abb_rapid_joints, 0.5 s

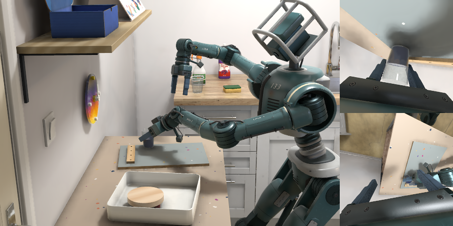R joints 129 73 -109 106 -70 90 -162, 425 -335 215, 17 20 -97, -29 94 15, 110. L joints 72 -7 -83 64 35 -46 45, 594 -212 56, 63 -52 -58, 64 77 0, 54. Torso joints 354. Base. Camera 778 1783 766, -14 -95 -29, -99 15 -2
T_ROB_R: MoveAbsJ [129.1,72.8,-108.6,105.9,-69.5,90.5,-162.3], vmax, fine, tool0;
T_ROB_R: g_MoveTo 109.8;
T_ROB_L: MoveAbsJ [72.5,-7.0,-82.7,64.2,34.9,-45.7,45.0], vmax, fine, tool0;
T_ROB_L: g_MoveTo 54.1;
Set_torso [353.6];
Set_base [0.0,0.0,0.0];

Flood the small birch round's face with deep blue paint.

T_ROB_L: MoveAbsJ [74.2,-6.7,-81.4,65.5,36.6,-47.7,44.2], vmax, fine, tool0;
T_ROB_L: g_MoveTo 51.1;
Set_base [0.1,0.1,0.0];
